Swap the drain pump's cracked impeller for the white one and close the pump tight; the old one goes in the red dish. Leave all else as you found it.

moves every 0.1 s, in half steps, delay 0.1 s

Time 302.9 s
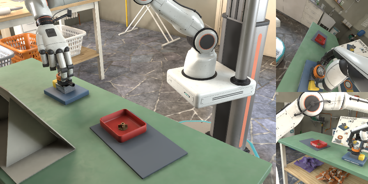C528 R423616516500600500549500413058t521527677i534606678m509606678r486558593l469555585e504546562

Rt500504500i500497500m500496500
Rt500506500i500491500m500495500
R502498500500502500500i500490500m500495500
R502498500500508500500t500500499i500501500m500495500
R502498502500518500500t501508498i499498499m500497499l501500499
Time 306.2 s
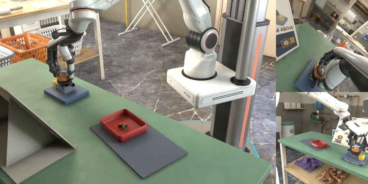C528 R424617516500600500424500565048t514532676i535601678m510602678r486560580l469559572e537523553

Rt515527494i497487497
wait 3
Rt512527494m500488496
Rt506513498i499494499m500494498
Rt500499500i500501500m499500500
Rm500501500
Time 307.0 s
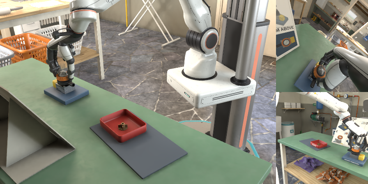C528 R424617516500600500421500562050t516531676i534601678m509602678r486560580l469559572e537523553

Rt501499500i500502500m500502500
Rt501499500i500502500m500502500
Rt501497500i500503500m500503500
Rt503491500i500508500m500508500r500497504l500499502
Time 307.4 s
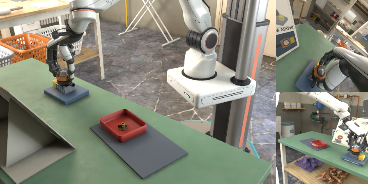C528 R424617516500600500422500563055t516528676i534604678m509604678r486560580l469559572e537523553

Rt504487500i500513500m500513500r500497509l501497508
Rt504487500i500513500m500512500r500497509l501498505
Rt502492500r500499504l501498508
Rt501497500m500503500r500500503l501499506
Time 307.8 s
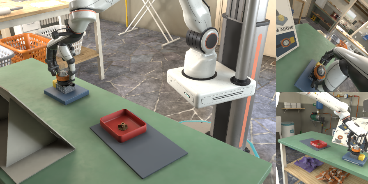C528 R424617516500600500422500563082t520515676i534618678m509618678r486557588l469557578e537523553

Rr500500503
Rr500501504
Rr500500503
hold
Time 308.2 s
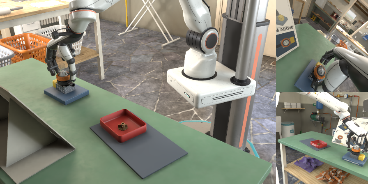C528 R424617516500600500422500563085t521513676i534620678m509619678r486557592l470555584e537523553

hold
R502480502r500500501
R502454502
R502432502
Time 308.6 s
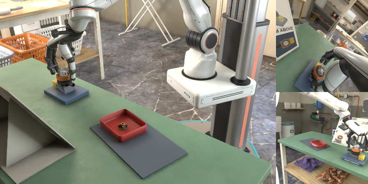C528 R424614516500600500422500563085t521513676i534620678m509619678r486557593l470556584e537523553

R502424500
R517424507495506507500
R540432517485514518500
R562446527479520527500
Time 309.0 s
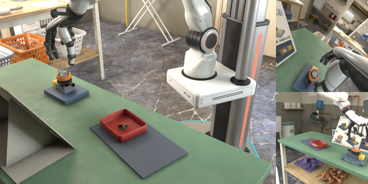C528 R427596517493600494426498567085t521513676i534620678m509619678r486557594l470556584e546518559

R573462533474524532500
R579474535472526534500
R583478535470528533500
R579480533472528532500
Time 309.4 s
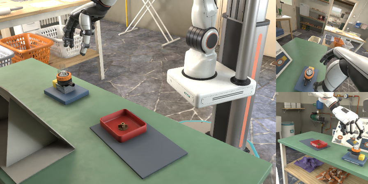C528 R440590522468593479438497579085t521513676i534620678m509619678r486557594l470556584e564513570

R570482527477524528500
R553486522482520523500
R534490514487514514500
R519496507493508507500
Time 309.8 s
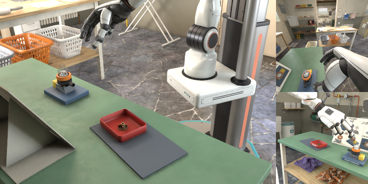C528 R454585528444578471454500589085t521513676i534620678m509619678r486557594l470556584e584514585

hold
R500500502
hold
hold
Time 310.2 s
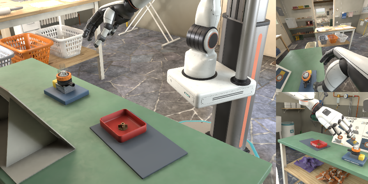C528 R454585528444577471455501589085t521513676i534620678m509619678r486557594l470556584e584514586

hold
hold
R498500500
hold
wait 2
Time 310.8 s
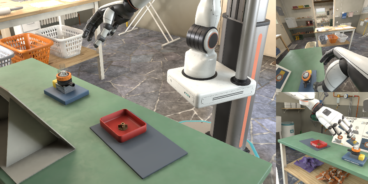C528 R454585528444577471455501589085t521513676i534620678m509619678r486557594l470556584e584514586

hold
hold
hold
hold
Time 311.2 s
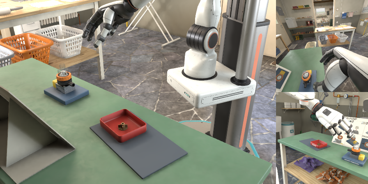C528 R454585528444577471455501589085t521513676i534620678m509619678r486557594l470556584e584514586

hold
hold
hold
hold
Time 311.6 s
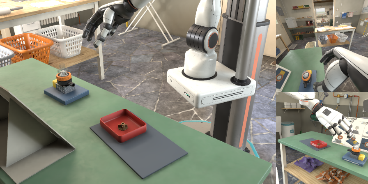C528 R454585528444577471455501589085t521513676i534620678m509619678r486557594l470556584e584514586

done
